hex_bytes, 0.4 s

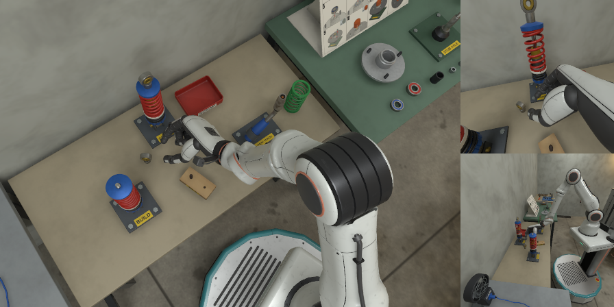R -93 1011 351, -66 74 -14, -20 0 98, 19, tips 21 38 177, 22 95 178, 9 62 105, -14 57 94, -31 56 84. Camera 1092, 8 94 32, 100 -9 0

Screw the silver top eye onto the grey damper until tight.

7EA7F288D8308167B9DB680080080080D80C803800800800800800800800800800
